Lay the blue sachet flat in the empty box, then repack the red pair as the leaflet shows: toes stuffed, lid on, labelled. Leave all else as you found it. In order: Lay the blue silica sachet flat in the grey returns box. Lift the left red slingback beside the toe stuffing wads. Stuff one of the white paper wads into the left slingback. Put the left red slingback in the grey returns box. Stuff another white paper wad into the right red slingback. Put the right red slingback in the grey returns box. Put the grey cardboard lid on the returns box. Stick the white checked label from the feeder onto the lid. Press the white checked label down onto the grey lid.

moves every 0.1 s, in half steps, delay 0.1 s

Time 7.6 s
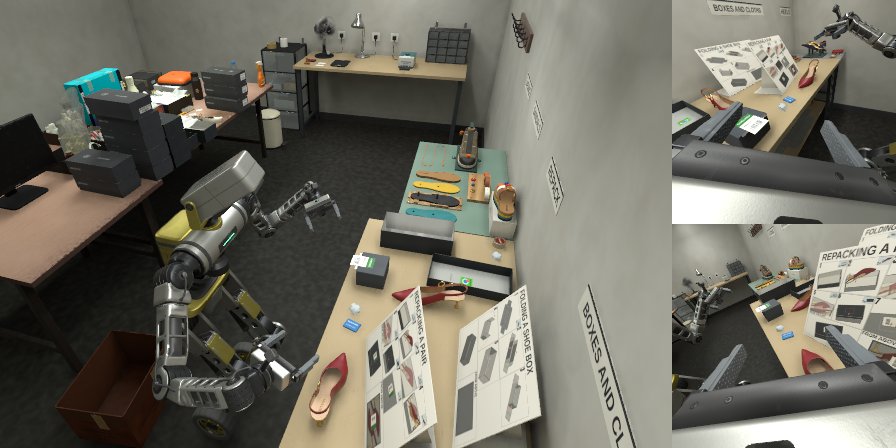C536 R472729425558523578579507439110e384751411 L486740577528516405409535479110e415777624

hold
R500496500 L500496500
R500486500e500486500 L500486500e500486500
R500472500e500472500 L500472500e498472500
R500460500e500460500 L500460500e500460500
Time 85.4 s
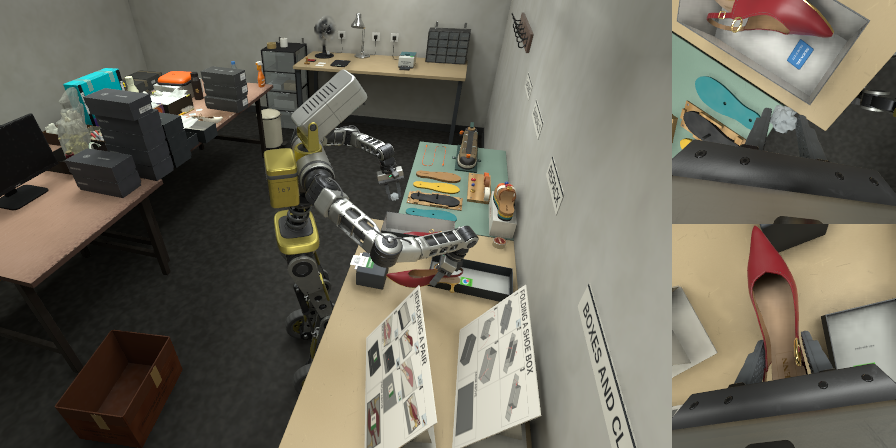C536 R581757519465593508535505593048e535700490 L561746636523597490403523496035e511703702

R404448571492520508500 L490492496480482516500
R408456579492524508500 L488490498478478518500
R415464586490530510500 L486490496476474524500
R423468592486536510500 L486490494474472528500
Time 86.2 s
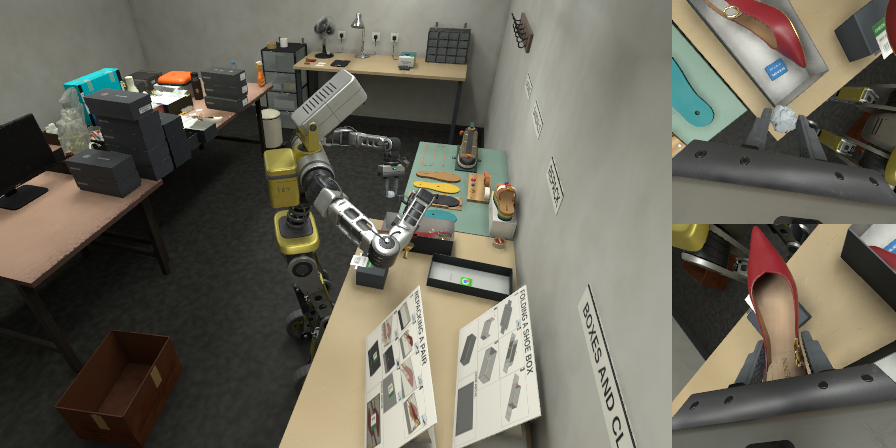C536 R549741551459591507569526567048e533699487 L556742634500593462410483461035e507706705

R469488590474552514500e548512558 L488490490478468546500
R475490588472554512500 L488490490478470548500
R481492588470554512500 L490490490480472548500
R484494586470554514500 L490490490484474550500
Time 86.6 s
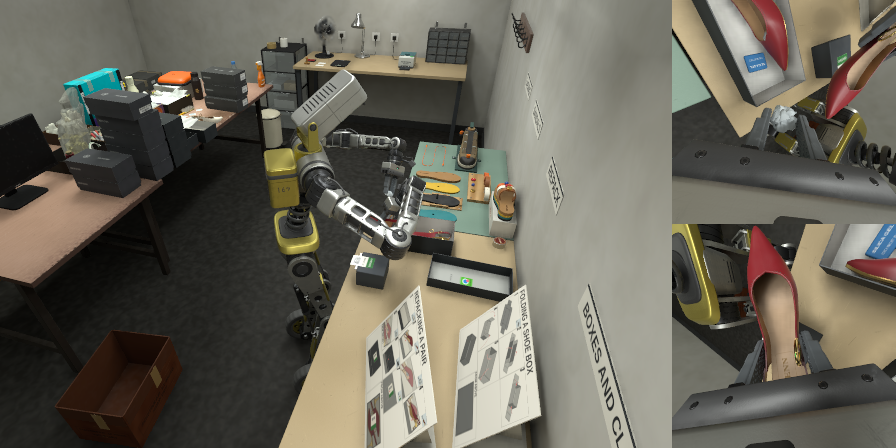C536 R541739573452588506586545524048e543703501 L553740632479579442437444447035e506708704

R488494586470554514500 L490490490486476550500
R492496586468552512500 L490490488488478550500
R492496586468550512500 L490490488490480550500
R490496584468548510500 L488492486492484548500
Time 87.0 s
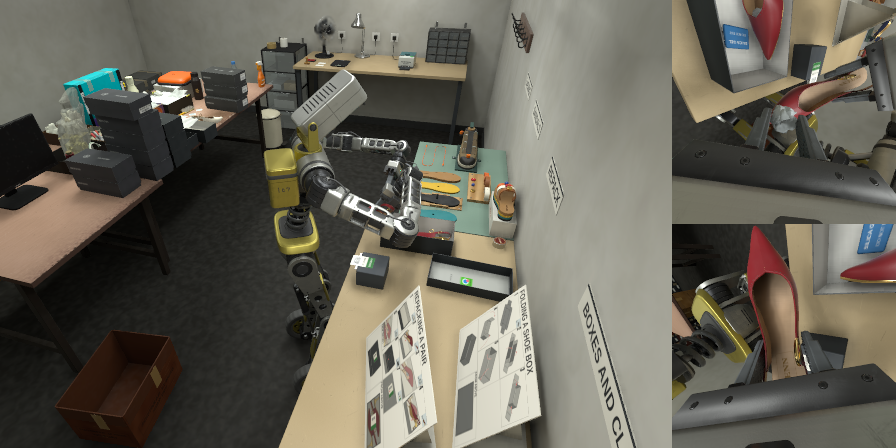C536 R539738592446584505582554479048e552704518 L551737629463562430473421445035e508711701

R490498568476538508500 L490494488494490538500
R492498548484526506500 L492496490496494526500
R494498528492516504500 L494498492498496516500
R494496516496508502500
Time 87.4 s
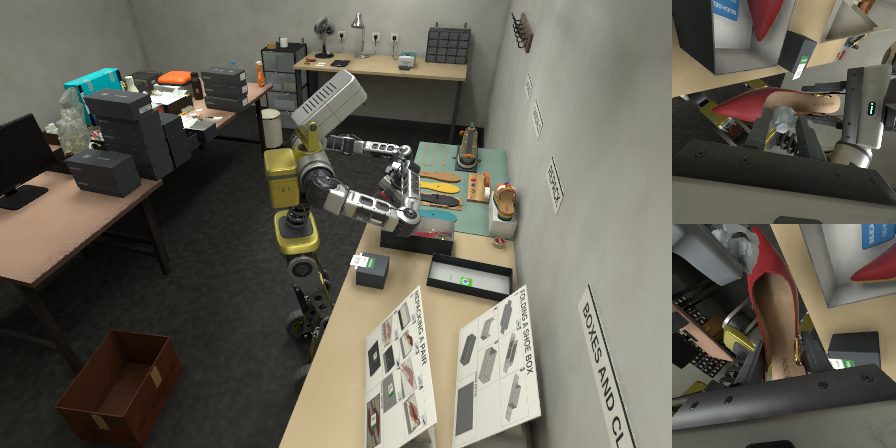C536 R537738605443582505570552451048e555704532 L549736627454548425498415447035e509713699

R496498506 L498500498500500502500
R498498502 L500500500500500502500
L500500500
hold
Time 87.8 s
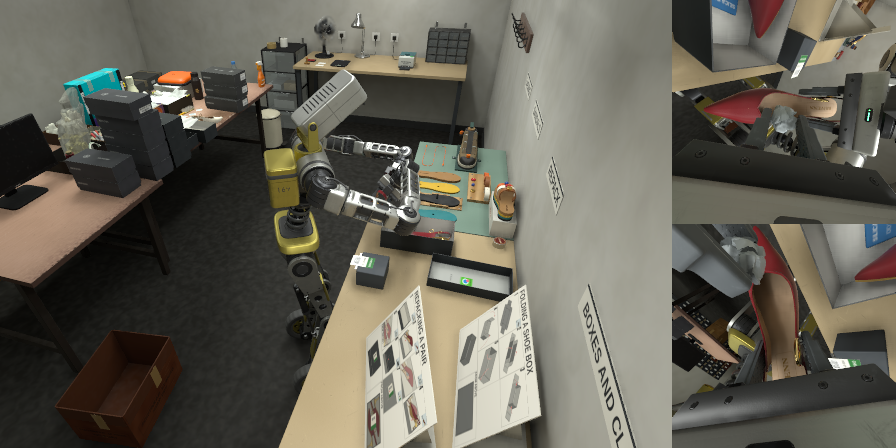C536 R537738607442582506568552448048e555704533 L549736627453547425501415447035e509714698

hold
L488508490500498498496
R500500502 L476518478500498498509
L470522468504500500500
L468522464508504500500
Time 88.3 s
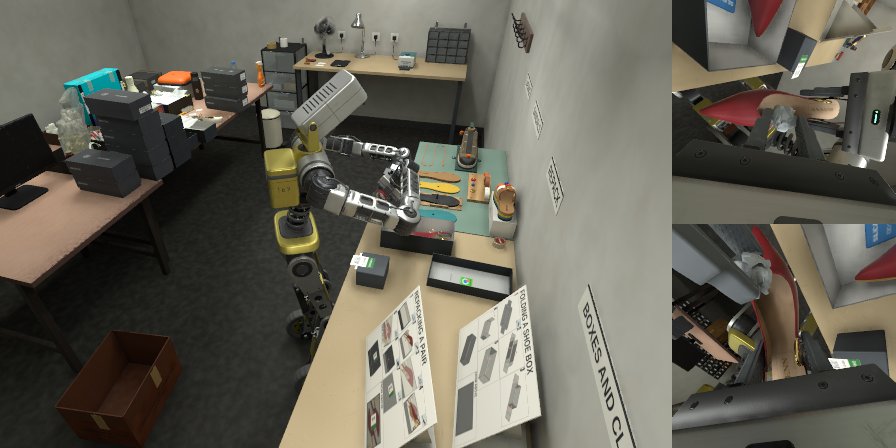C536 R537738607442582506568552449048e555704534 L546738624454547424500415447033e507715699

L470518466508504500500
L474516474508504500500
L478514478
L480510482500500500513
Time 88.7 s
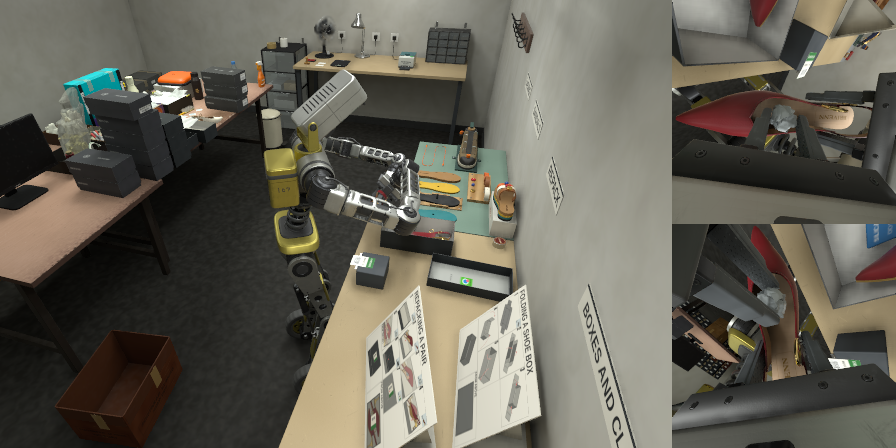C536 R536738607442581505568552449048e555704534 L540742617453551428499418442035e507717698

L488506490
R502498500 L496500498
L506494508
L516488516
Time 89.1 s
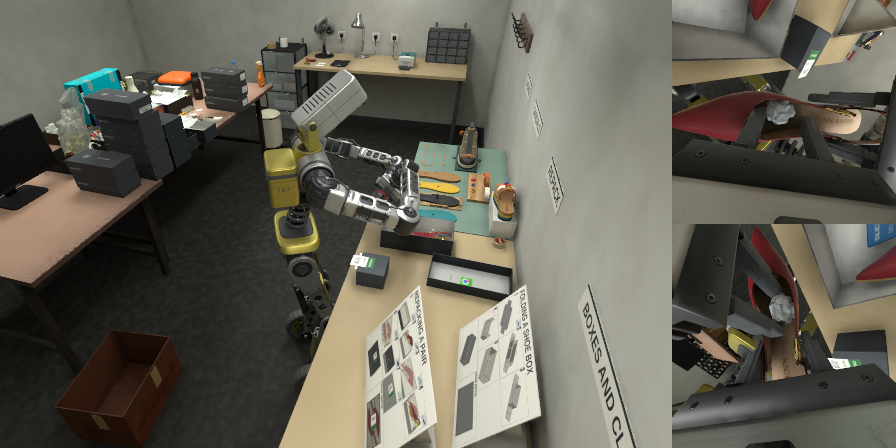C536 R536738607442581505568552449047e555704534 L538743615453551428499418442049e506718698

L522484522
L522484520500500500460
L510494510500500500460
L496504498500502500462
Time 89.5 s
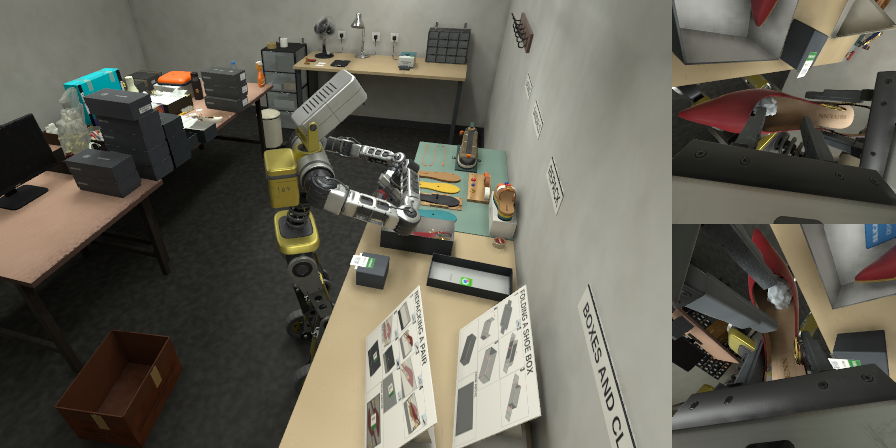C536 R537738607442582506568552449048e555704534 L541741619452551429499419442037e508716698

L486516492502502502500
L482520488506504504500
L482524490510508506500
R500498500500500500490 L482526494512512506500
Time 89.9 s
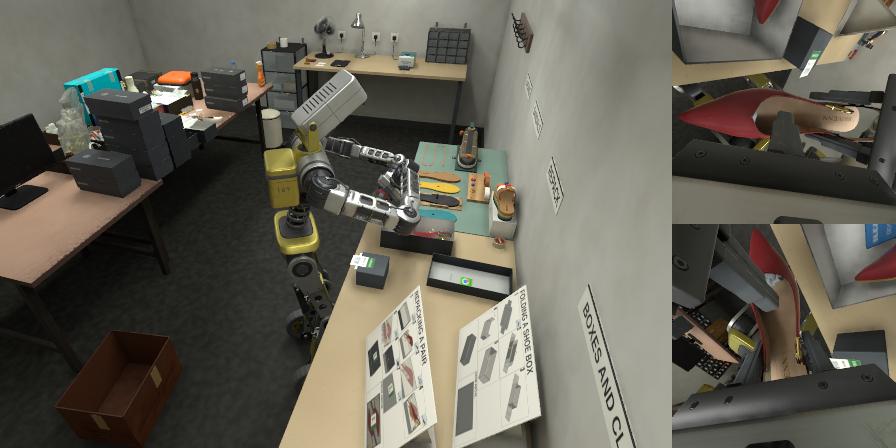C536 R537738607442582506568552449050e555704534 L539743618451552430499420441000e508717697

R500500500500500500490 L488524504514514506500
R500500500500500500490 L494520512514514506500
R500500500500500500490 L500516516512510506500
R500498500 L500514516510508504500
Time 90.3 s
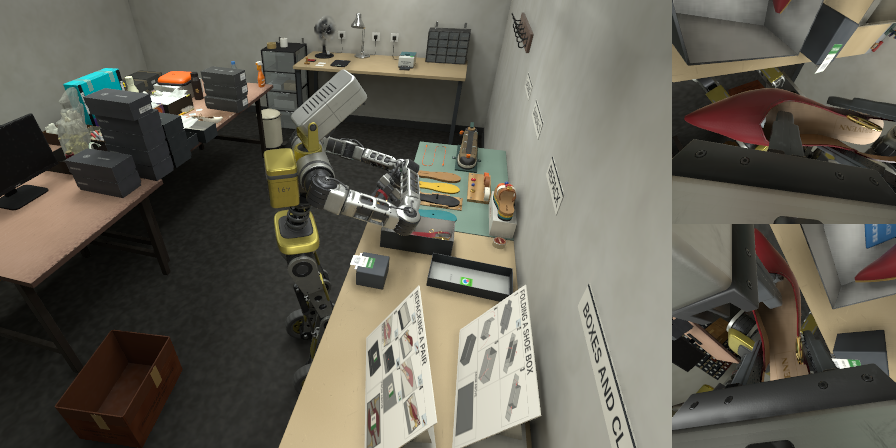C536 R537738607442582505568552449053e555704534 L537748618442556441497426433000e511716694

L500508510506504500500
hold
L500502504502500500500
L500502502
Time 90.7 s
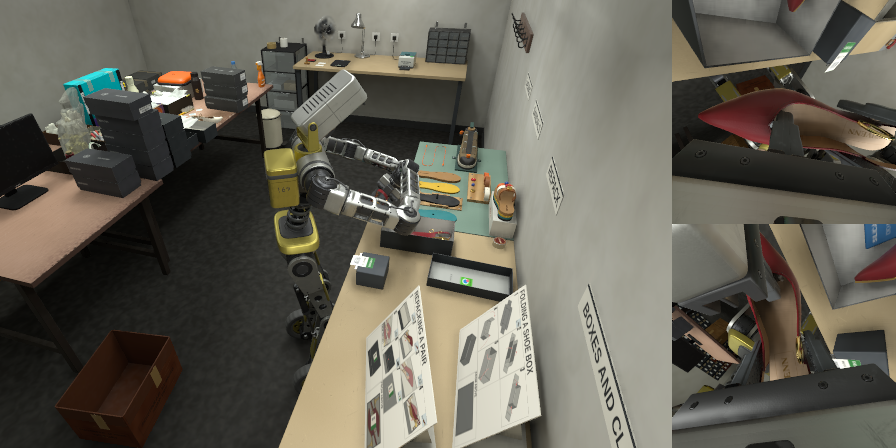C536 R537738607443582505568551448054e555704534 L537750620439558445495429430000e512716693

L502500502500500498500
L510486502494494496500
L520470506488488494500
L532460520486488496500
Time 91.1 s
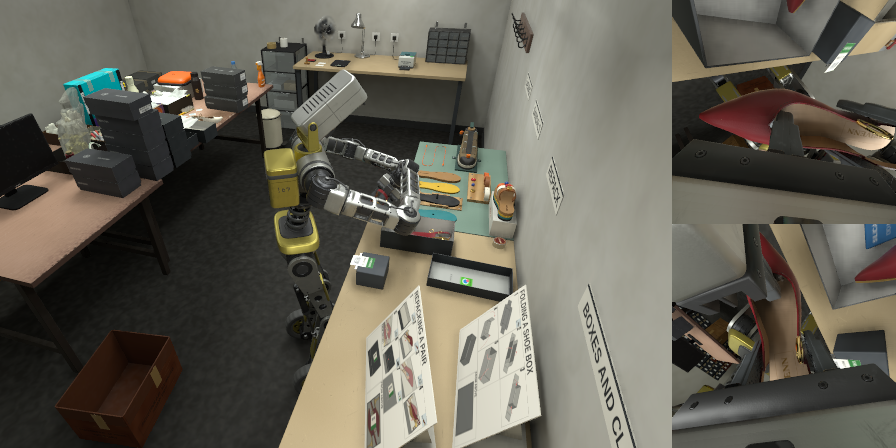C536 R537738607443582506568552448054e555704534 L537750620439558445495429430000e512715694

L540456536488490496500
L538460538492490496500
R500498500502502502500 L532464532500488500512
R504498504504510504500 L526462520518482506500
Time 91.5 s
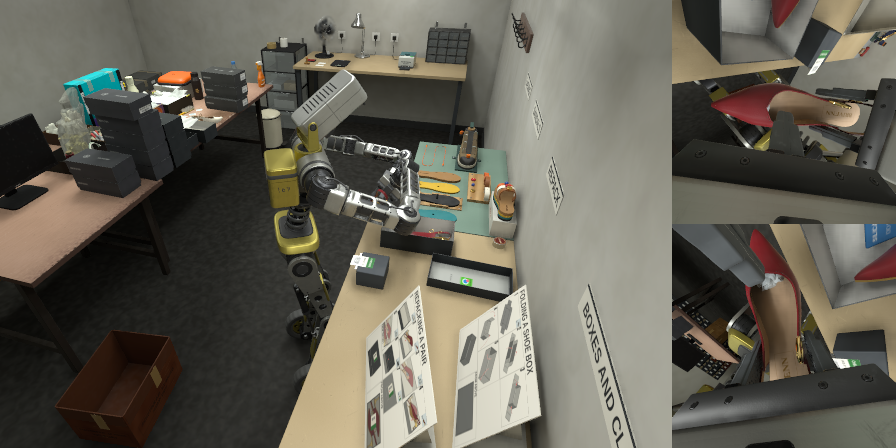C536 R537738607443582505568551448054e555704534 L545740626447554435499423437000e511712697

R508496508506518506500 L524458510536472512519
R512492512508528510500 L520456502544464514500
R516488516510538514500 L516454500544460512514
R518486520514544518500 L514458498542458512500
